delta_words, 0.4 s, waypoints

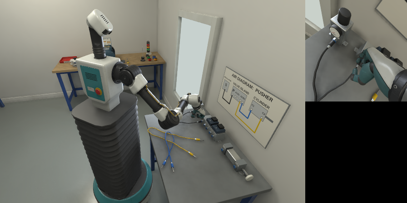R 341 827 1003, -23 97 3, 94 21 28, 10, tips 17 29 106, 17 65 108, 6 43 74, -10 40 66, -21 39 59. Base. Camera 892, 0 55 83, 100 1 0

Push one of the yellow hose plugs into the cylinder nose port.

R left 1 up 1 near 13 tipaway 2 ccw 18 tipleft 1 close 1t500500500i500500500m500500500r500500499l500500500 B500500500
